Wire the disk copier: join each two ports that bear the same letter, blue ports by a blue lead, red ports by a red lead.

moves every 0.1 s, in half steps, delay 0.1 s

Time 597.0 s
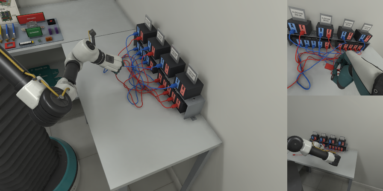C549 R480682450504591540600497496000t517537606i519552608m507545563r490543556l478542551e440634351

R575482472499570501500
R575482472499570501500
R573480474497570500500
R575480475497570500500
R575482475499570501500
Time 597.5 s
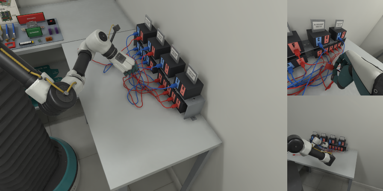C549 R500677443525592531580498440000t517537606i519552608m507545563r490543556l478542551e439643366

R578482475500568500500
R576484477500566500500
R571492482500558500500
R562510497499540499500
R554526508499520499500
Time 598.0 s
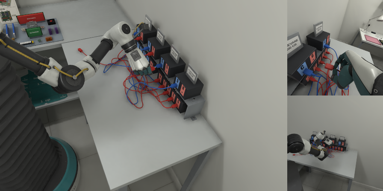C549 R520675437537592514537499407000t517537606i519552608m507545563r490543556l478542551e441644390

R541532515
R527524512
R513512507
hold
R499496499t501508497i501493496
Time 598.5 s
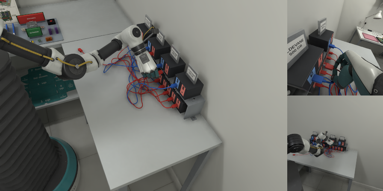C549 R528681439538592511532498405000t517537606i519552608m507545563r490543556l478542551e440642404

Rt501505498i501495497
hold
Rt501506497
hold
hold
